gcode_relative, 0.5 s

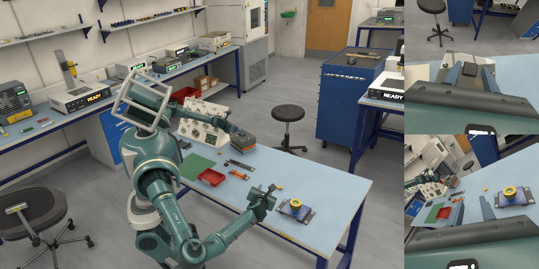R 495 -197 1013, 48 82 -31, 76 -56 -32, 36. L 585 501 931, 78 25 -58, 31 -95 1, 46. Base. Camera 144 -1122 1883, 10 86 -50, 98 -18 -12

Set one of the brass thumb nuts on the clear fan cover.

T2 G91 G1 X-5.3 Y-2.4 Z10.5
